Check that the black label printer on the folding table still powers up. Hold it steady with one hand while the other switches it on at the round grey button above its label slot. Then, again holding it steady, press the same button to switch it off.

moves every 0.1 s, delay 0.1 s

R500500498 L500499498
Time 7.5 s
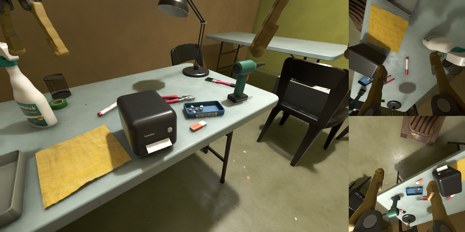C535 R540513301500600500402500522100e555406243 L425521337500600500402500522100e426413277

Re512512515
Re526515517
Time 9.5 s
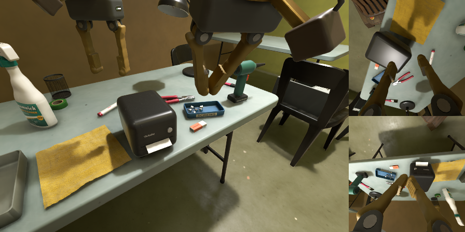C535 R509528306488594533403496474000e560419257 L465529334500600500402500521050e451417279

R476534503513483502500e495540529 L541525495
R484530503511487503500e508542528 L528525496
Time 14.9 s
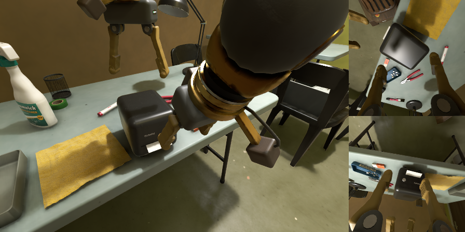C535 R503545303477587544411500454087e562438269 L478527333500600500402500522100e460418277

L500487498
R500496497
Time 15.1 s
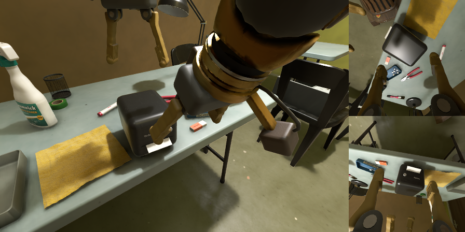C534 R503541302477586545411500454100e562435268 L478524333500600500402500522100e460417276

hold
hold
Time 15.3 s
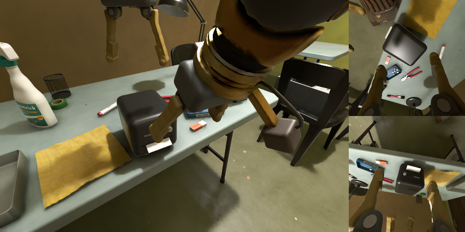C535 R503541302477587544411500454100e562434267 L479523333500600500402500522100e460416275

hold
hold
hold
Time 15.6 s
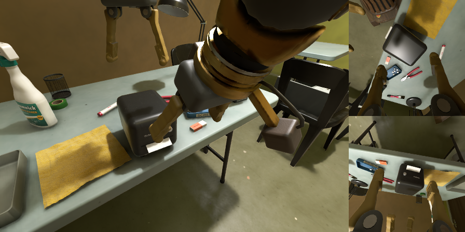C535 R503541302477587544411500454100e562434267 L479523333500600500402500522100e460416275

R499500499 L500500499
hold
hold
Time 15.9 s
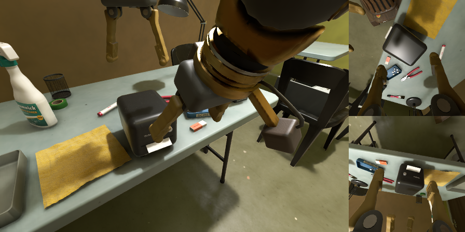C535 R503541302477587544411500454100e562434267 L479524333500600500402500522100e460416276

hold
hold
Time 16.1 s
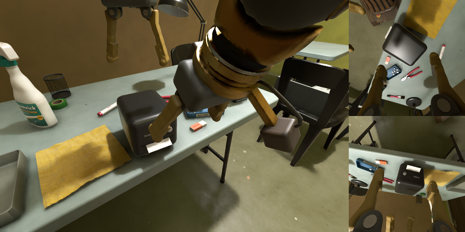C535 R503541302477587544411500454100e562434267 L479524333500600500402500522100e460416276

hold
hold
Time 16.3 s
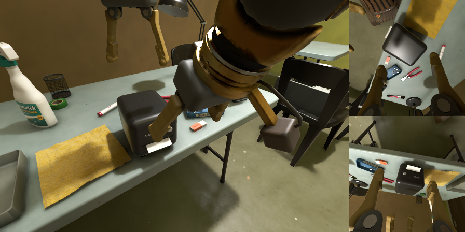C535 R503541302477587544411500454100e562434267 L479524333500600500402500522100e460416276

hold
hold
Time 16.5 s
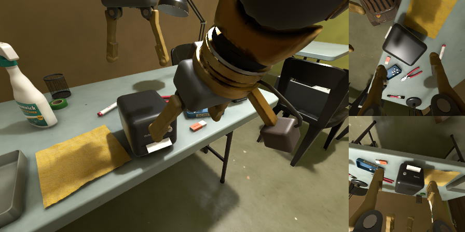C535 R503541302477587544411500454100e562434267 L479524333500600500402500522100e460416276

hold
hold
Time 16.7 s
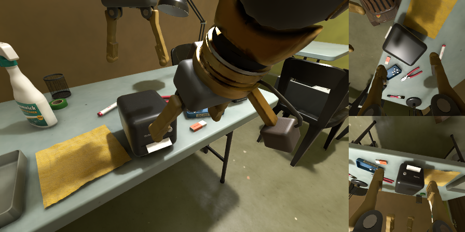C535 R503541302477587544411500454100e562434267 L479524333500600500402500522100e460416276

done
